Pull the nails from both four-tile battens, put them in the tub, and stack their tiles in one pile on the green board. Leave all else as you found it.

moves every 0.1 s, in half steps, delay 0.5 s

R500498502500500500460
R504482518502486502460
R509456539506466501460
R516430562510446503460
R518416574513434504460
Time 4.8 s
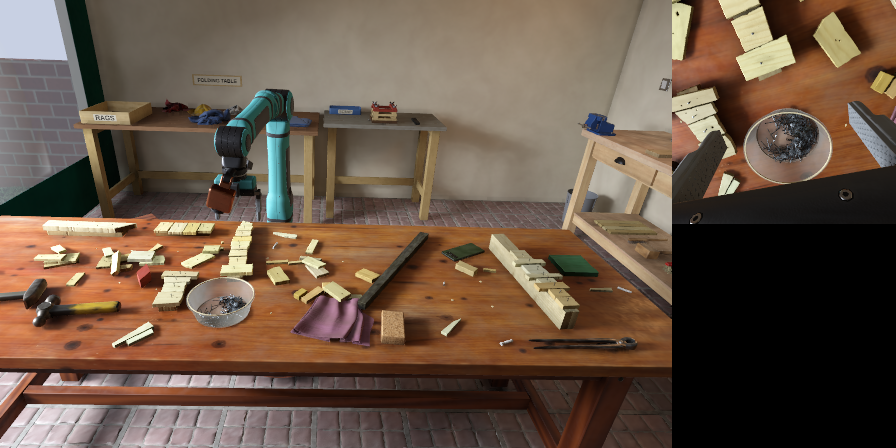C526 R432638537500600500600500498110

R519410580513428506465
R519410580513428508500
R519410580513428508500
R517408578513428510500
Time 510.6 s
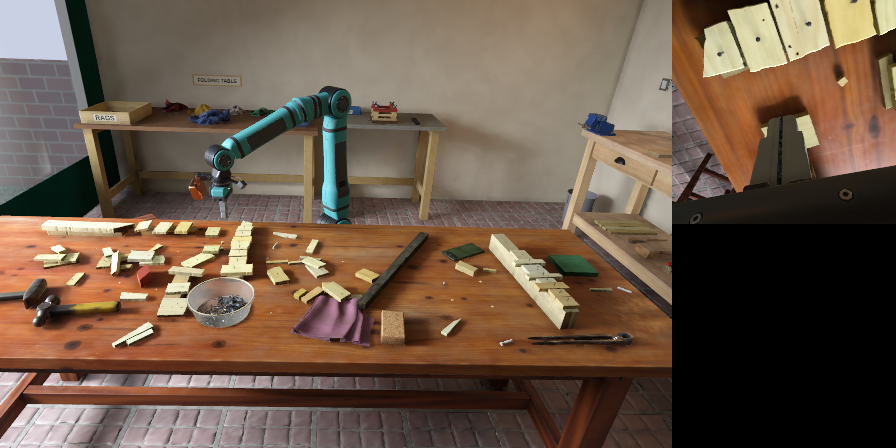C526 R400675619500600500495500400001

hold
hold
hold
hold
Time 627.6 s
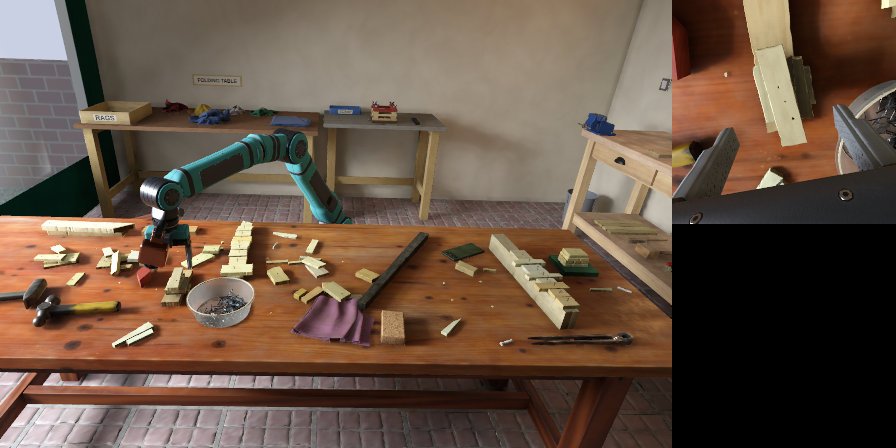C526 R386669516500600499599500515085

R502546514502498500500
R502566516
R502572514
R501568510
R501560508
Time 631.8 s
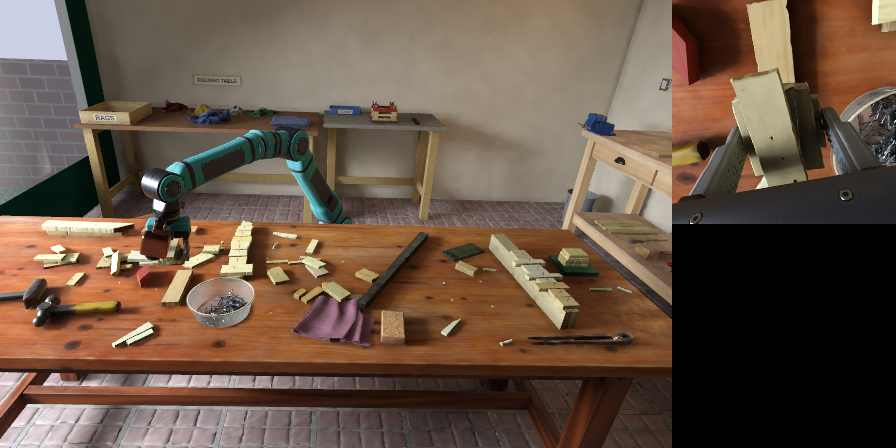C526 R386665520500600500599500516065

R607494516
R621494518500502500500
R632496519
R640496521
R644496521
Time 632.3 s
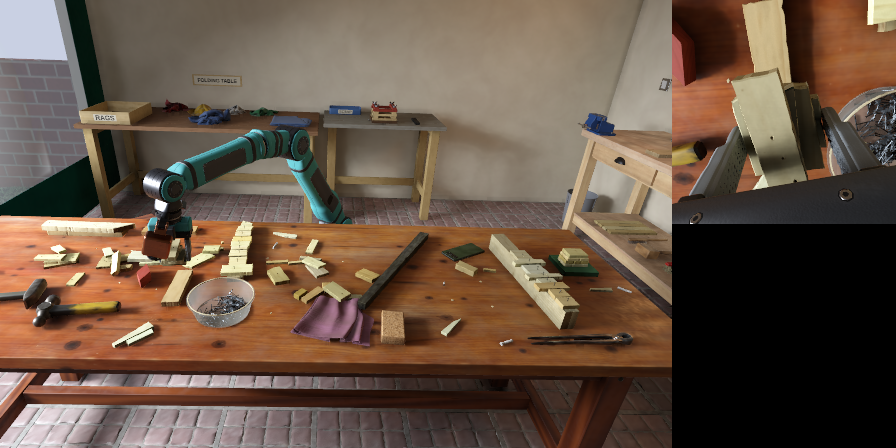C526 R389665520500600500599500516065

R646498521500502498500
R646496521
R646496521
R646496521500502500500
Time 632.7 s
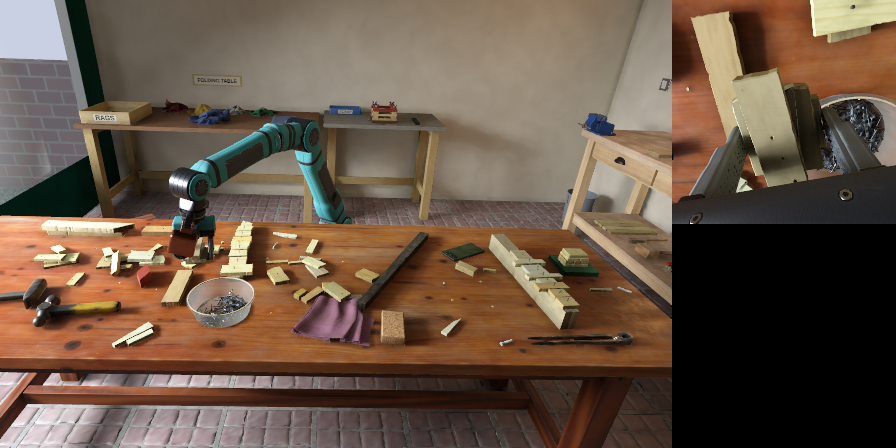C526 R406664522499600500599501515065

R646496521
R646496521500504500500
R644498519
R644496521
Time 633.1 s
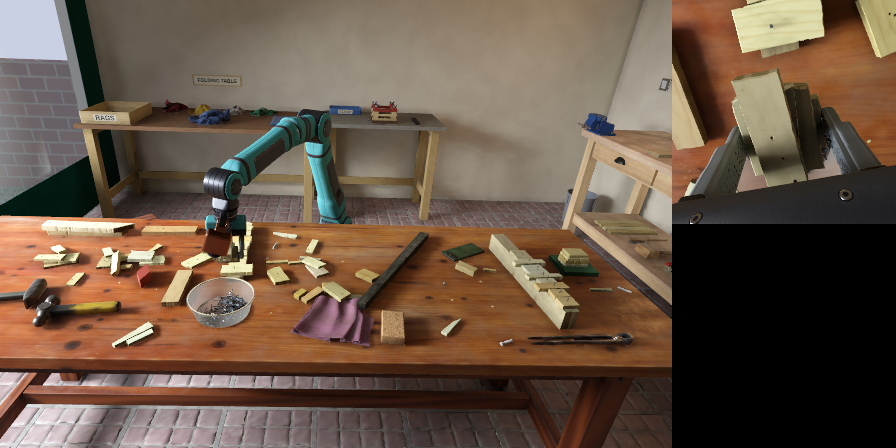C526 R431664525499600500599500514065

R646498519
R646496521500502498500
R646496521
R646496521
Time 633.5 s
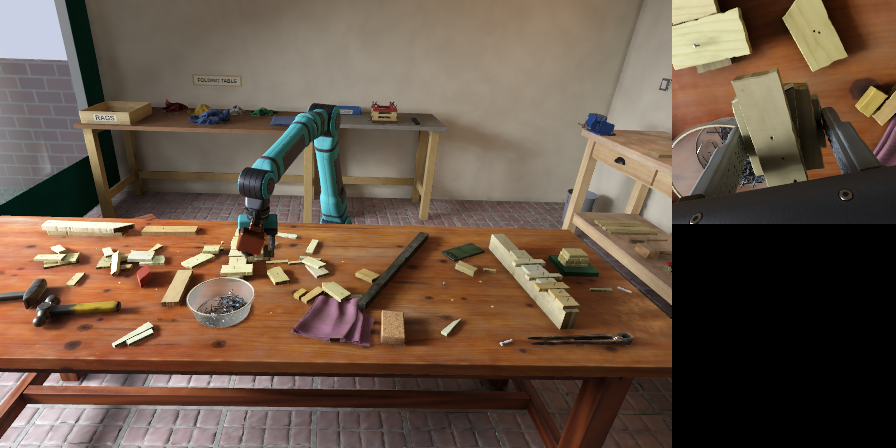C526 R451664528499600500599501513065

R646496521
R646498519500502500500
R644496519
R644498521
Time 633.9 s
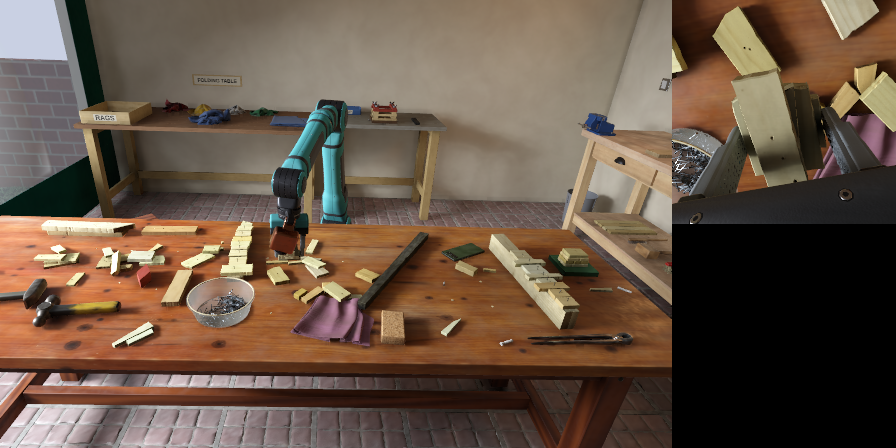C526 R473664531499600500599501512065

R644498521500502498500
R644496521
R644496519500504498500
R644496519
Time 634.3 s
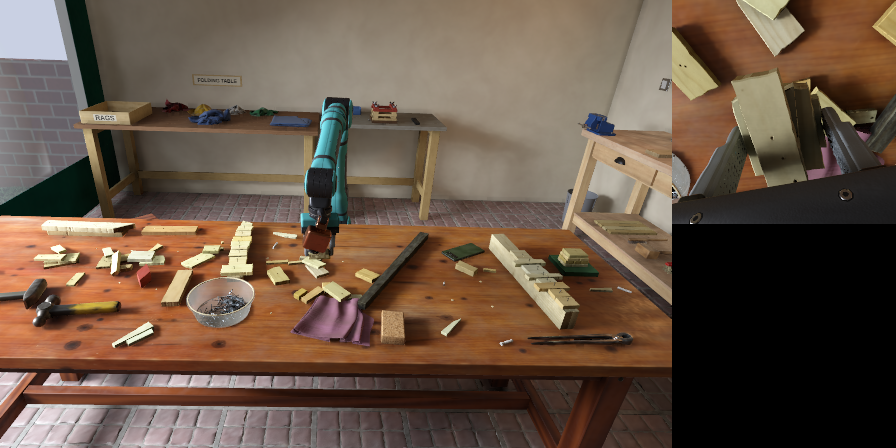C526 R496664534499600500599501512065

R644498521
R644498521
R644498521500502498500
R644498519
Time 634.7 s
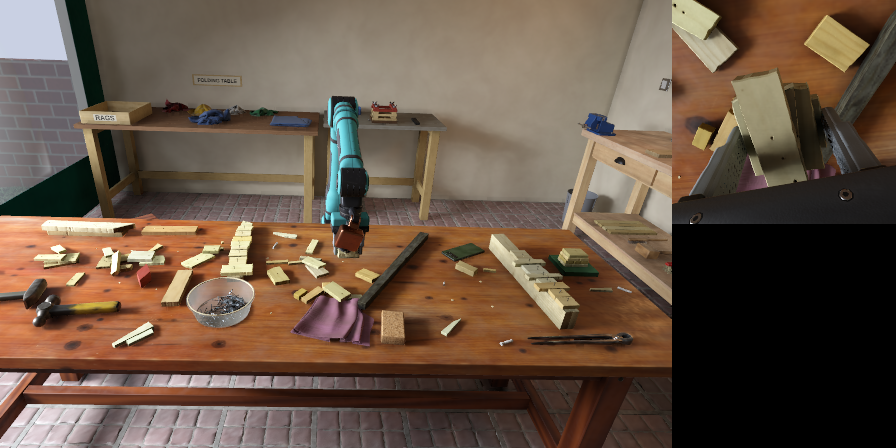C526 R518664536499600500599501510065

R642496519
R642496519500502498500
R642496519
R644498521
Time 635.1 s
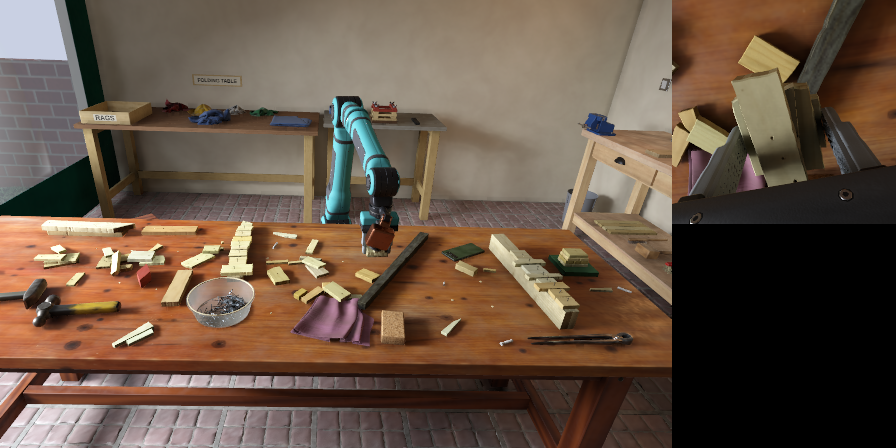C526 R540664539499600500600501509065

R644498521500502500500
R642496521
R642496519
R642498519500502498500
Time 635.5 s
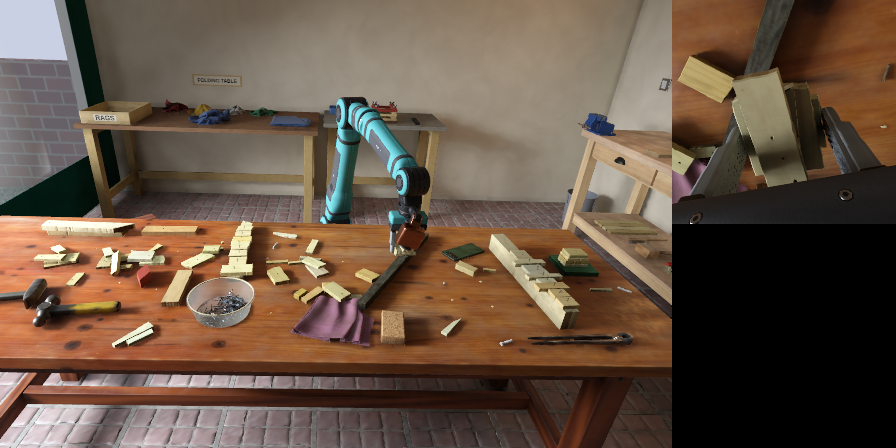C526 R562664542499600500600501508065

R642496519
R642498521500504498500
R642496521
R642496521
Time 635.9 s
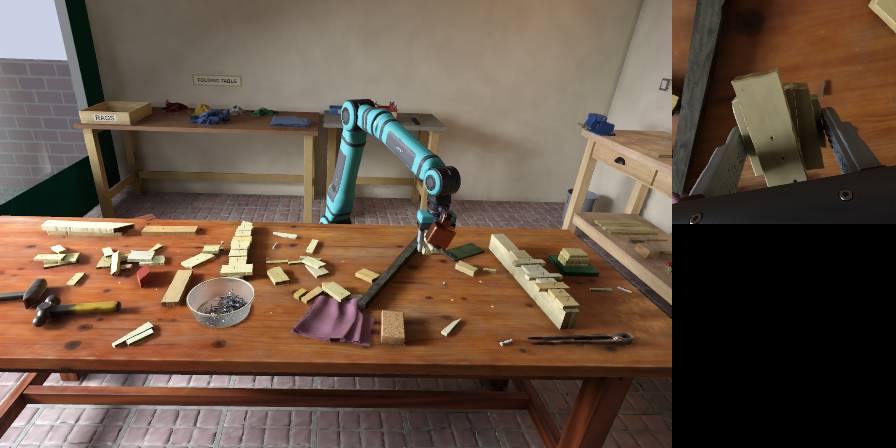C526 R585664545499600500600501507065

R642498519
R642498519500502498500
R642498519
R642496521
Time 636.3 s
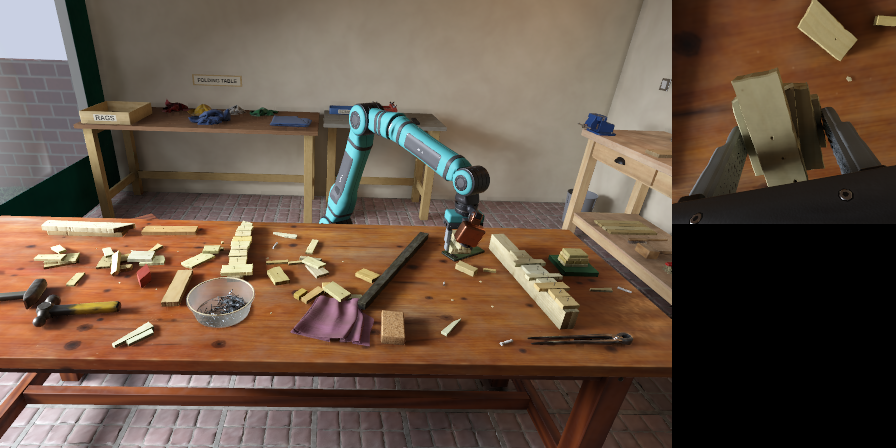C526 R607664548499600500600501506065

R644496521500502498500
R644496521
R642498519
R642496519500502500500
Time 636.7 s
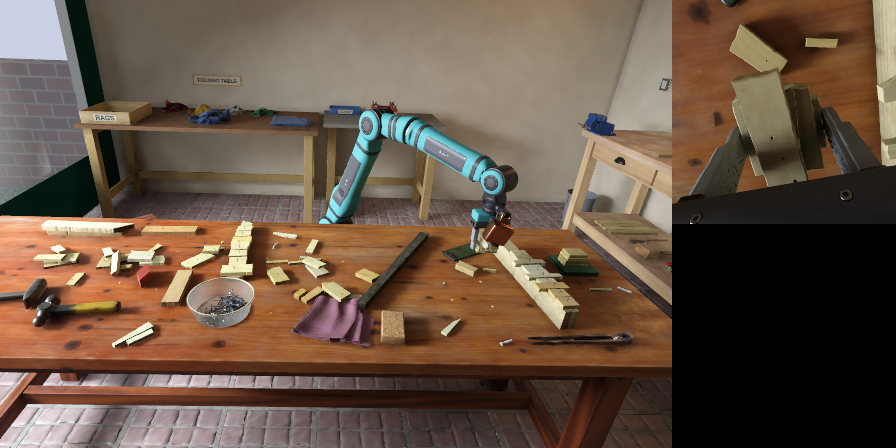C526 R629664551499600500600501505065

R642496519
R642496521500502500500
R642498521
R640498521500502498500
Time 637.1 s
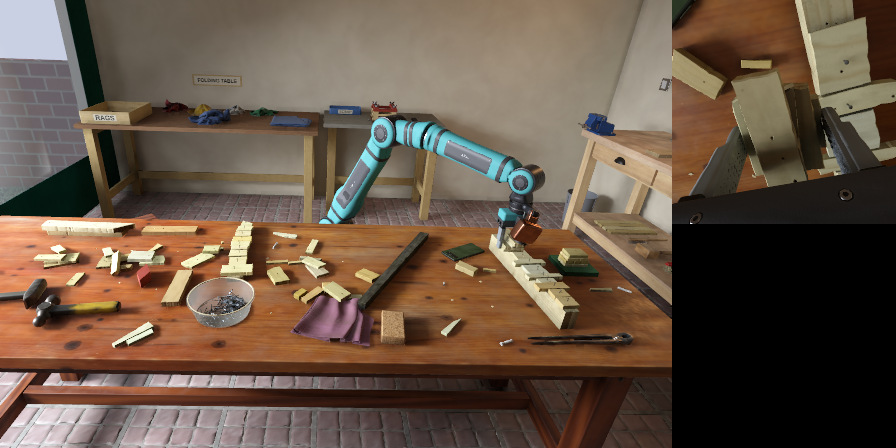C526 R652664553500600500600500504065

R636502520
R630504519
R621510518
R611514517500502500500
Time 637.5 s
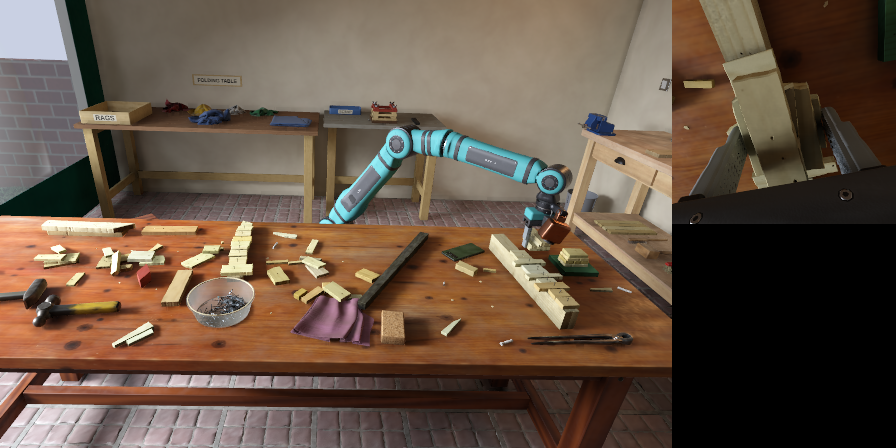C526 R674664556499600500600501503065

R597516515
R581518513
R564516510
R549512507
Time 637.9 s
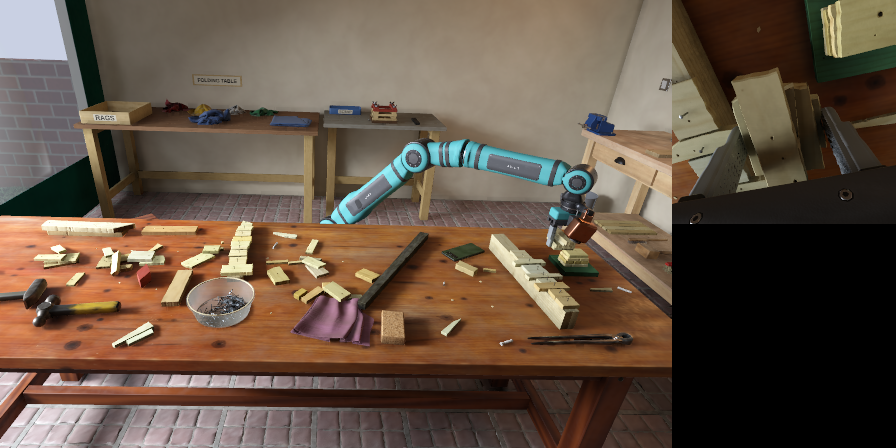C526 R696665559500600499600500502065

R535508507
R523504505
R511500505
hold
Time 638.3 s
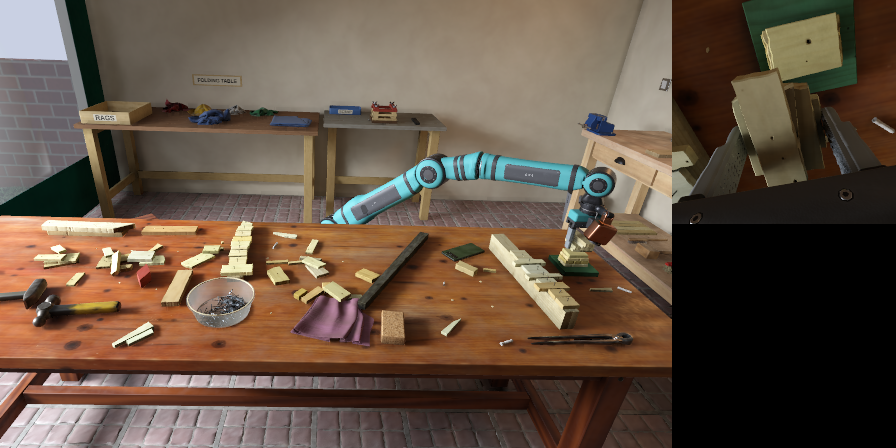C526 R712667561499600499600501501065

hold
hold
hold
hold
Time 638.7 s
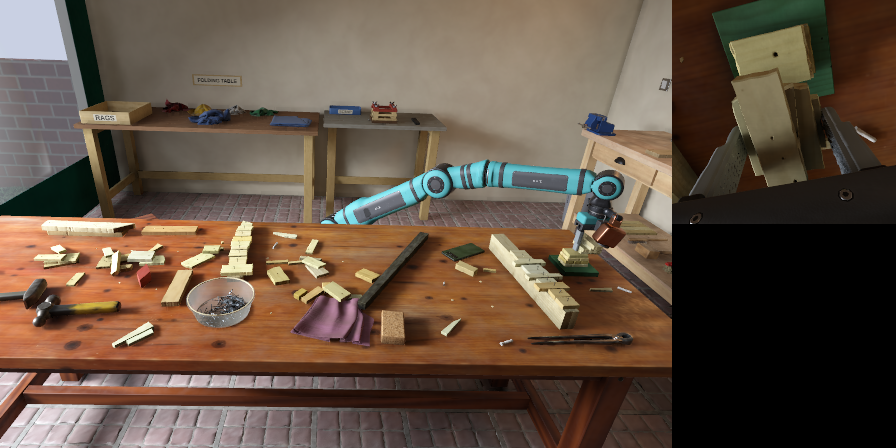C526 R719670562499600499600501501065

R496496503
R494498503
R492498503
hold
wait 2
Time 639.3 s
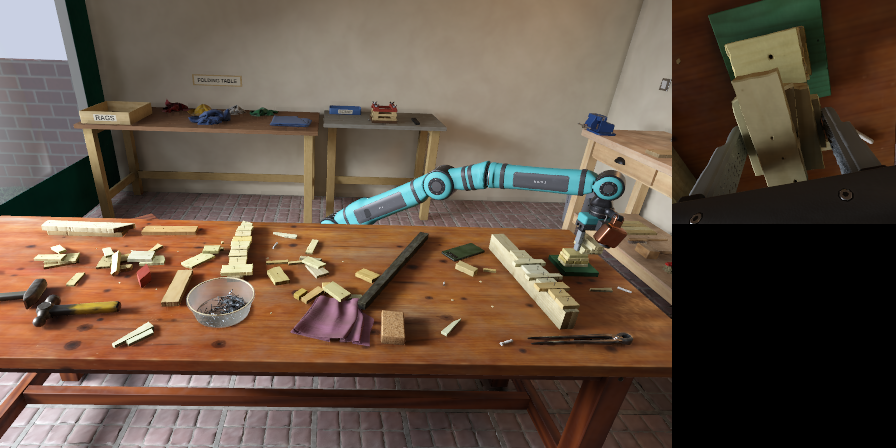C526 R720670562500600499600500501065

R497502523
R496510545502500498500
R494518561
R492520562
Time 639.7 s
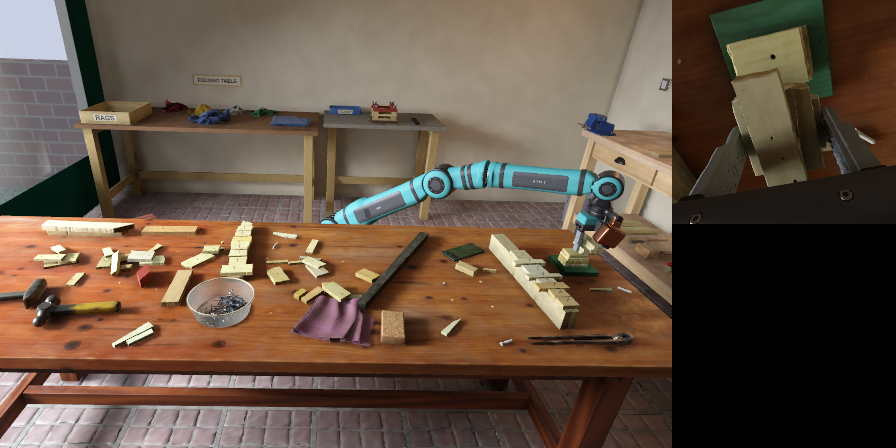C526 R719670562500600499600500501065

R495524551
R495524541
R498522527
R496520515
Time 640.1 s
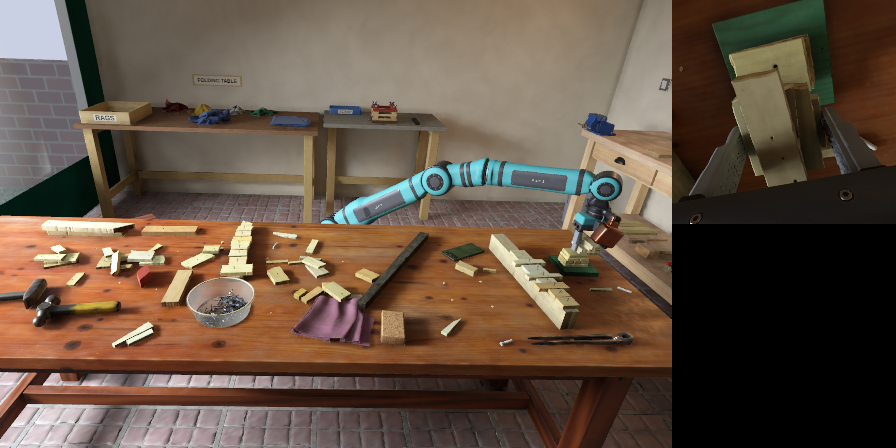C526 R719671566500600500600500501065

R497514506
R498508502
R498504502
hold
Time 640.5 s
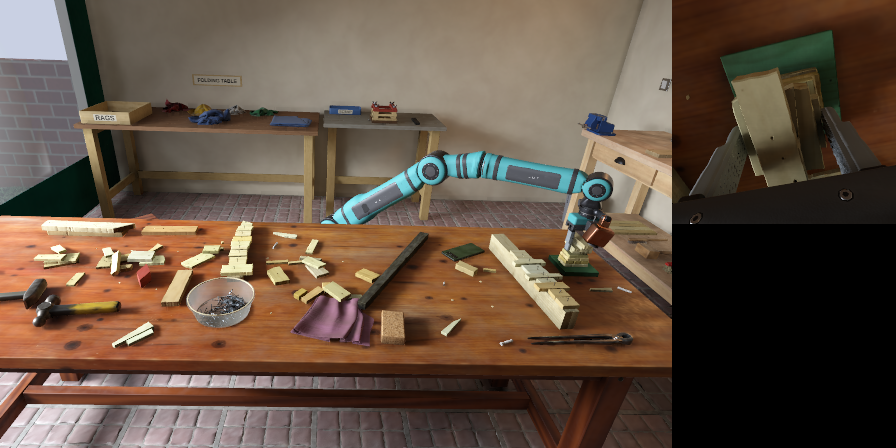C526 R719676574500600500600500501065

hold
R498496502
hold
hold
hold
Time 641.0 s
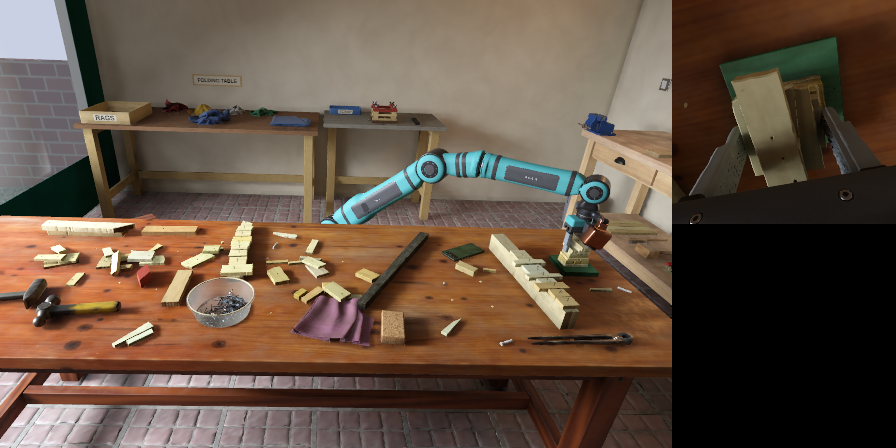C526 R719678574501600500600499501065

R498496502
hold
hold
hold
R498496502500500500515
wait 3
R498472500
R498446502
R496422503
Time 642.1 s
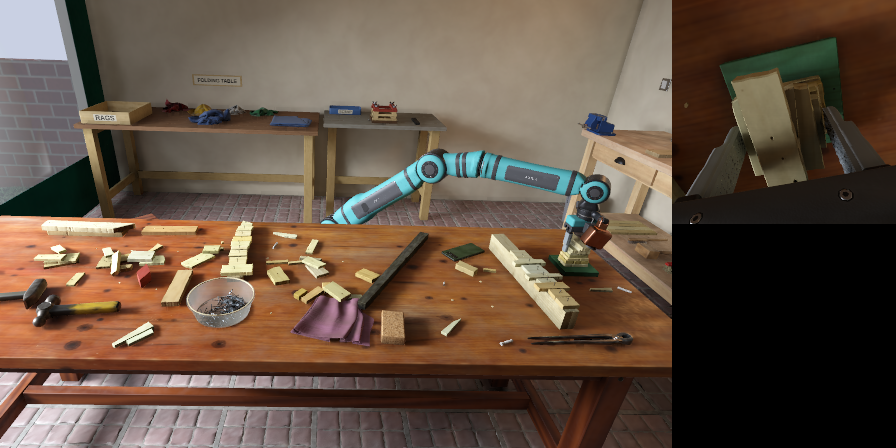C526 R719678574500600500600500501079

R495410507500500500506
R489406520496498499500
R481404539492498499511
R469410569482500498500
R460418592474500500510
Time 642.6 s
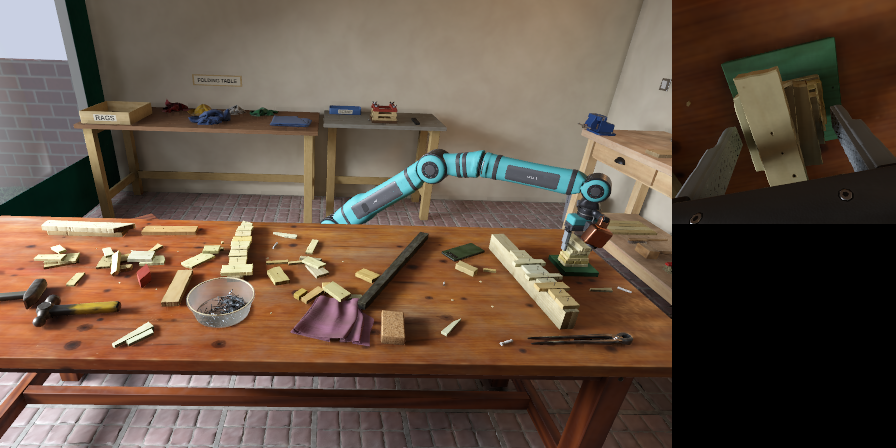C526 R719675574500600500600500501080

R452430609466500499500
R449438614460500499503
R454448605462500499500
R460458590466500501500
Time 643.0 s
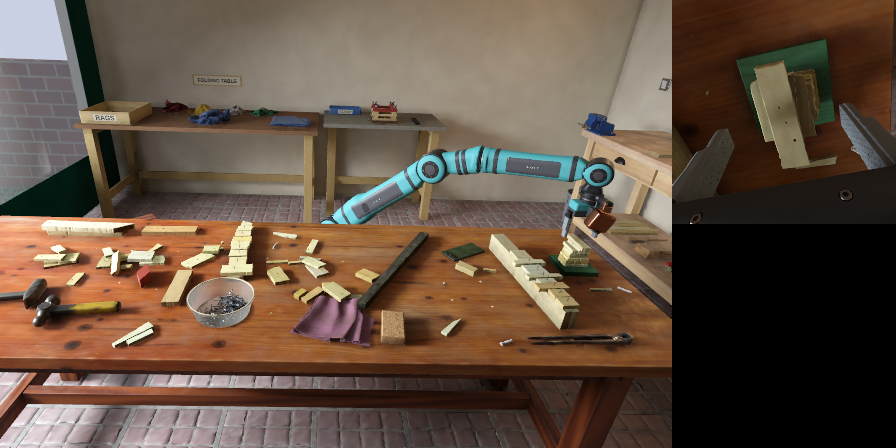C526 R717660577501600498600499502097

R471470567476500499500
R480478545484500500500
R488486528490500499500
hold
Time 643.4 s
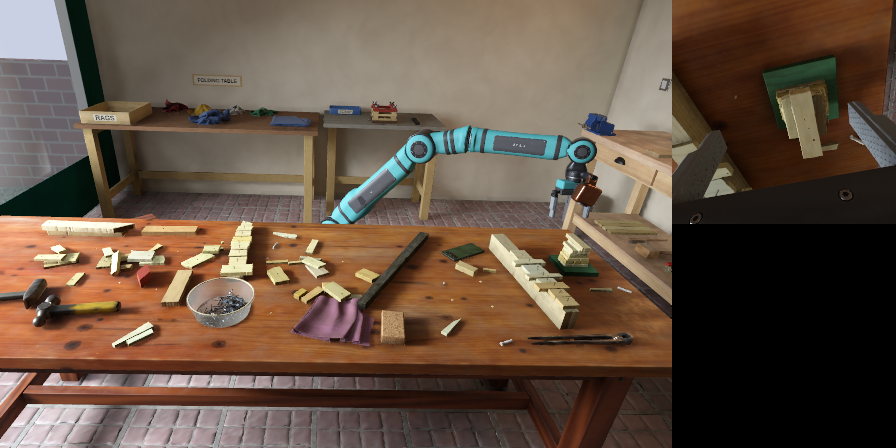C526 R711650591501599483600499502110

hold
hold
hold
hold
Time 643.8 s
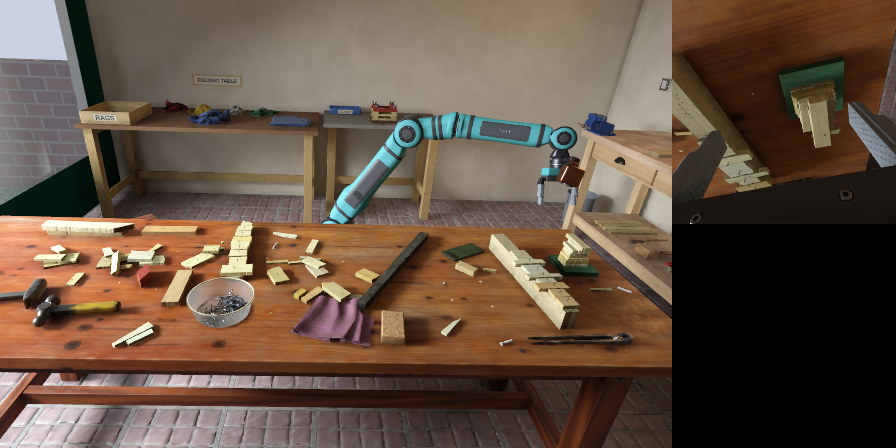C526 R706645603501595467600499502110

hold
hold
hold
hold
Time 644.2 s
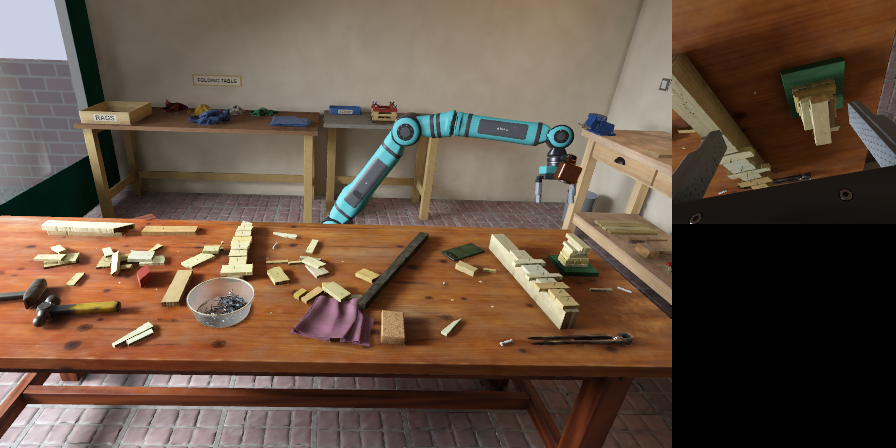C526 R706644604501594466600499502110

hold
hold
hold
hold
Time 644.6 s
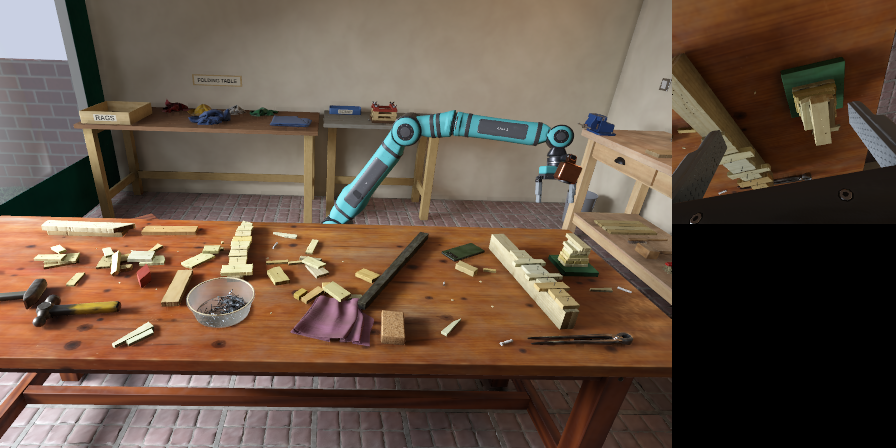C526 R706644605501594466600499502110

hold
hold
hold
hold
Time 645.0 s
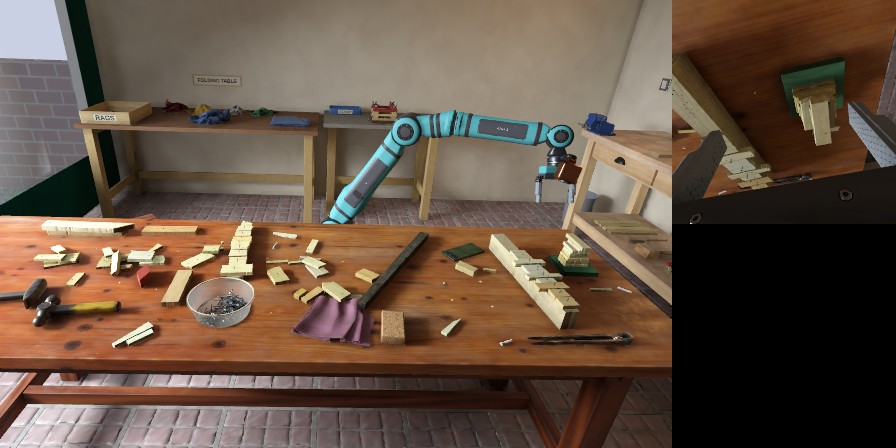C526 R706644605501594466600499502110

done
